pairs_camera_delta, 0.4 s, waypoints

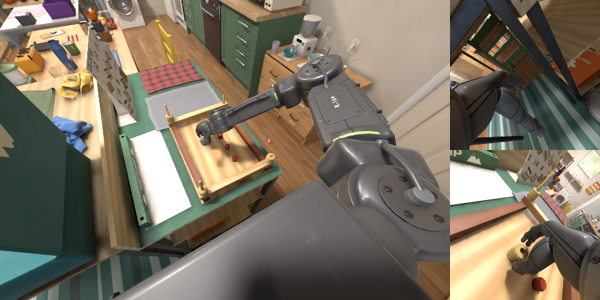R -91 -51 714, -2 54 84, -67 -63 39, 43, tips 13 12 104, 20 67 105, 5 67 105, -8 34 55, -18 33 50. L -325 520 511, 0 56 83, 47 73 -50, 81, tips 13 10 103, 18 -89 104, 3 -90 105, -11 -90 102, -24 -88 86. Base. Camera 1435, 0 -56 -83

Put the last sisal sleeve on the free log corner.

R: position x=+0 y=+0 z=+0 rotation rx=+0.1 ry=-0.1 rz=-0.1 grip=-10 thumb thumb_x=+0 thumb_y=+5 thumb_z=+0 index index_x=+0 index_y=-5 index_z=+0 middle middle_x=+0 middle_y=-5 middle_z=+0 ring ring_x=+0 ring_y=+0 ring_z=+0 little little_x=+0 little_y=+0 little_z=+0 | L: position x=+0 y=+0 z=+0 rotation rx=+0.1 ry=+0.0 rz=+0.0 | base forward=+0 left=+0 turn_left=+0.0
